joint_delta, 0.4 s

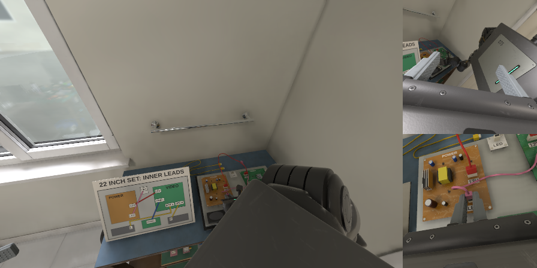R joints -34 35 -34 127 72 -44 15, 261 -425 72, 60 -43 -67, -58 -82 0, 12. L joints 40 52 -15 140 -44 37 -66, 309 128 535, -26 -96 -7, -90 21 38, 110. Torso joints 856. Base. Head -46 38. Camera 110 -62 785, 55 -57 -61, -72 -70 0

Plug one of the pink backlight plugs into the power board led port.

R493490521470452509540488 L503497497499498498499500 B500500500
